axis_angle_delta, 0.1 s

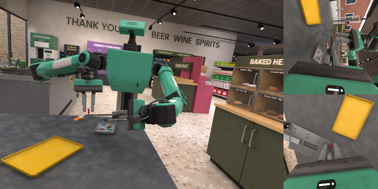R 663 -130 136, 32 12 -94, 14 -99 -8, 20. L 692 -12 132, -46 -85 -25, -31 -11 94, 6. Camera 1326 50 343, -98 5 -18, 3 99 11

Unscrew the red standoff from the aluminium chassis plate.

right position: 0.1 0.1 0.0; rotation: 0.31 0.13 -0.94 29.3
left position: 0.0 0.0 0.1; rotation: -0.90 0.44 -0.01 0.3; gripper: 0.0
